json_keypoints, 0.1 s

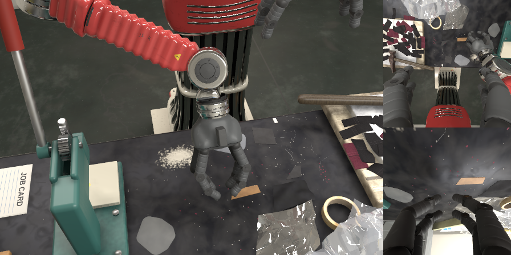R 675 -134 61, 54 2 -84, -4 100 0, 20, tips 18 -18 146, 18 18 147, -18 17 147, -18 -17 147. L 563 21 348, 0 0 -100, 0 -100 0, 126, tips 18 74 147, 18 -74 147, -18 -74 147, -18 74 147. Camera 1047 -257 682, -65 11 -75, 18 98 -1
{"right": {"points": [609.5, -136.3, 161.9, 675.7, -153.6, 61.3, 674.1, -113.5, 61.4], "thumb": [18.4, -17.8, 146.5], "index": [18.4, 18.3, 146.9], "middle": [-18.4, 17.3, 146.5], "ring": [-18.4, -17.3, 146.5]}, "left": {"points": [562.7, 21.0, 467.7, 562.6, -52.1, 347.8, 562.7, 94.0, 347.7], "thumb": [18.4, 74.0, 146.6], "index": [18.4, -74.0, 146.6], "middle": [-18.4, -74.0, 146.6], "ring": [-18.4, 74.1, 146.5]}}

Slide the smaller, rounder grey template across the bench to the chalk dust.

{"right": {"points": [633.2, -172.9, 175.8, 697.7, -195.9, 75.2, 699.5, -155.7, 75.2], "thumb": [18.2, -18.3, 146.3], "index": [18.4, 18.5, 147.0], "middle": [-18.4, 17.4, 146.3], "ring": [-18.4, -17.4, 146.3]}, "left": {"points": [563.1, 21.0, 467.2, 562.9, -52.1, 347.3, 563.1, 94.0, 347.2]}}
